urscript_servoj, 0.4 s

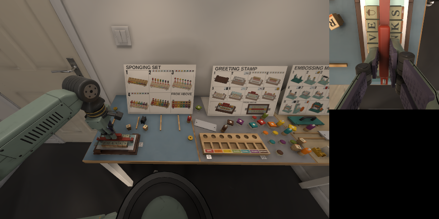R joints -106 101 75 126 72 95 69, 506 240 105, 0 0 -100, -100 2 0, 14. Torso joints 608. Base. Head 0 46. Camera 237 0 539, 70 0 -72, 0 -100 0
servoj([-1.8504, 1.7685, 1.3018, 2.2022, 1.2499, 1.6603, 1.1985])
rq_move(225)
set_torso([0.608])
set_base([0.000, 0.000, 0.0000])
set_head([-0.0005, 0.7991])

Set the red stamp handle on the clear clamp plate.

servoj([-1.8505, 1.7672, 1.3036, 2.2033, 1.2519, 1.6592, 1.1982])
rq_move(193)
